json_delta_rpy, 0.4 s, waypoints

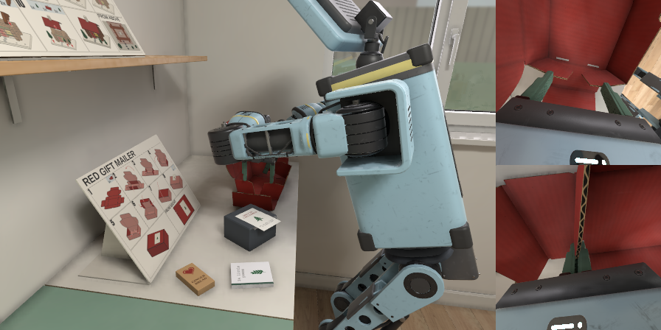R 516 -282 31, 32 16 -94, -39 92 2, 2. L 434 -47 91, -2 0 -100, -97 -25 2, 91. Base. Camera -61 934 535, 45 -83 -34, -87 -49 2

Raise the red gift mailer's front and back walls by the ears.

{"right": {"position": {"x": -1.1, "y": -0.7, "z": -3.9}, "rotation": {"roll": -1.0, "pitch": 1.3, "yaw": 0.0}, "grip": 0.30}, "left": {"position": {"x": -0.6, "y": 0.4, "z": -11.0}, "rotation": {"roll": 0.7, "pitch": -1.1, "yaw": -0.1}}, "base": {"forward": 0.0, "left": -0.1, "turn_left": 0.0}}
